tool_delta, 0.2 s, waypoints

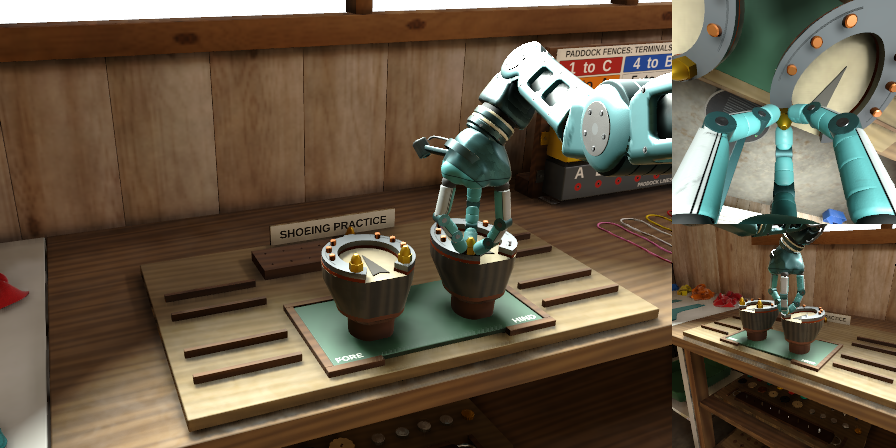R 192 387 879, 0 100 0, 95 0 31, 11, tips 0 -14 152, 12 7 152, -13 7 152. Base. Camera 1417, 0 38 92, 100 0 0

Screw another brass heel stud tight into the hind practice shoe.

R500500500500500506489t500519489i476486483m522487485 B500500500
